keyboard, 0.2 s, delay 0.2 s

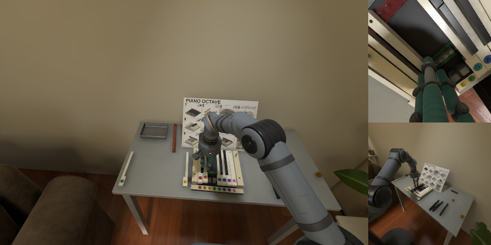R 115 739 495, 0 100 1, 100 0 -8, 23. Base. Camera 802, 0 67 75, 100 0 0

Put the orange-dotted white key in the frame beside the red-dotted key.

> s1 x7
